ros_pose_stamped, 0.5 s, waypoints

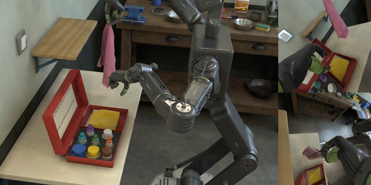R 500 -111 1254, 19 18 -97, -67 -70 -26, 0, tips 17 42 123, 25 53 125, 7 52 124, -10 43 56, -22 42 51. L 414 175 1054, 21 -16 -97, -75 60 -26, 39, tips 15 -20 125, 23 -74 125, 6 -74 125, -10 -40 66, -22 -40 59. Base. Camera 210 1626 1965, 6 -84 -53, -99 -10 5
right_pose: {position: {x: 0.5005, y: -0.1108, z: 1.2535}, orientation: {x: -0.919, y: 0.371, z: -0.054, w: 0.119}}
right_gripper: {position: 0.0000}
right_thumb: {thumb_x: 0.0175, thumb_y: 0.0424, thumb_z: 0.1228}
right_index: {index_x: 0.0248, index_y: 0.0531, index_z: 0.1254}
right_middle: {middle_x: 0.0071, middle_y: 0.0519, middle_z: 0.1238}
right_ring: {ring_x: -0.0099, ring_y: 0.0433, ring_z: 0.0562}
right_little: {little_x: -0.0219, little_y: 0.0419, little_z: 0.0513}
left_pose: {position: {x: 0.4139, y: 0.1750, z: 1.0542}, orientation: {x: -0.429, y: 0.894, z: -0.118, w: 0.059}}
left_gripper: {position: 0.0394}
left_thumb: {thumb_x: 0.0152, thumb_y: -0.0198, thumb_z: 0.1246}
left_index: {index_x: 0.0234, index_y: -0.0742, index_z: 0.1252}
left_middle: {middle_x: 0.0065, middle_y: -0.0743, middle_z: 0.1252}
left_ring: {ring_x: -0.0097, ring_y: -0.0400, ring_z: 0.0661}
left_little: {little_x: -0.0218, little_y: -0.0396, little_z: 0.0590}
base: {forward: 0.0000, left: 0.0000, turn_left: 0.000}

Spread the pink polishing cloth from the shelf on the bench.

right_pose: {position: {x: 0.5004, y: -0.1111, z: 1.2548}, orientation: {x: -0.920, y: 0.370, z: -0.054, w: 0.120}}
right_thumb: {thumb_x: 0.0175, thumb_y: 0.0586, thumb_z: 0.1158}
right_index: {index_x: 0.0216, index_y: 0.0426, index_z: 0.1211}
right_middle: {middle_x: 0.0057, middle_y: 0.0454, middle_z: 0.1203}
right_ring: {ring_x: -0.0102, ring_y: 0.0427, ring_z: 0.0564}
right_little: {little_x: -0.0208, little_y: 0.0414, little_z: 0.0520}
left_gripper: {position: 0.0395}
left_thumb: {thumb_x: 0.0152, thumb_y: -0.0197, thumb_z: 0.1246}
left_index: {index_x: 0.0233, index_y: -0.0734, index_z: 0.1252}
left_middle: {middle_x: 0.0065, middle_y: -0.0742, middle_z: 0.1252}
left_ring: {ring_x: -0.0098, ring_y: -0.0400, ring_z: 0.0658}
left_little: {little_x: -0.0214, little_y: -0.0397, little_z: 0.0585}
base: {forward: 0.0000, left: -0.0001, turn_left: 0.000}
